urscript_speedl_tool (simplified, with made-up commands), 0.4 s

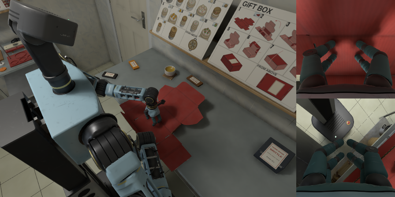R -114 861 388, -29 94 18, 15 -14 98, 5, tips 19 -11 131, 19 10 131, -19 10 131, -19 -11 131. L -23 886 611, 0 100 1, 56 0 -83, 45, tips 19 31 131, 19 -30 131, -19 -31 131, -19 31 131. Base. Camera 1703, -5 75 66, 100 6 0

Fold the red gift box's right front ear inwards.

right: speedl(in_tool([-0.034, -0.069, -0.024, -0.32, 0.62, 0.86]), a=5)
right: rq_move(244)
right: set_thumb([0.000, 0.000, 0.000])
right: set_index([0.000, 0.000, 0.000])
right: set_middle([0.000, 0.000, 0.000])
right: set_ring([0.000, 0.000, 0.000])
left: speedl(in_tool([0.000, 0.001, 0.000, 0.00, 0.00, 0.00]), a=5)
left: rq_move(153)
left: set_thumb([0.000, 0.000, 0.000])
left: set_index([0.000, -0.001, -0.004])
left: set_middle([0.000, 0.000, 0.000])
left: set_ring([0.000, -0.003, 0.000])
set_base([0.000, 0.000, 0.000])
